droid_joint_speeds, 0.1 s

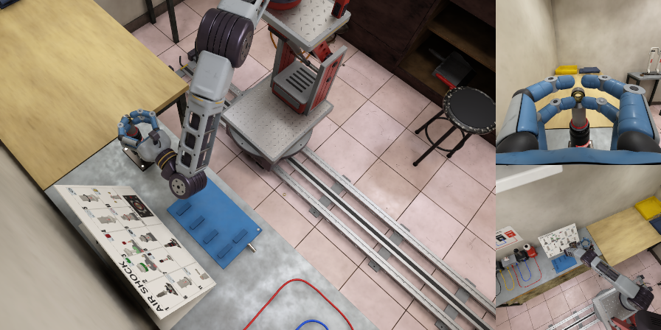R joints -23 86 59 106 -108 57, 729 12 1039, -1 -100 10, -100 1 -1, 8, tips 18 -12 130, 18 12 131, -18 12 131, -18 -12 131. Torso joints 627. Base. Camera 917 601 1907, -34 -27 -90, -70 71 6

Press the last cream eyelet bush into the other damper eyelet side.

[0.00, 0.00, 0.00, 0.00, 0.00, 0.00, 0.94, 0.000, 0.000, 0.000, 0.000, 0.000, 0.000, 0.000, 0.000, 0.000, 0.000, 0.000, 0.000, 0.000, 0.000, 0.000, 0.12]
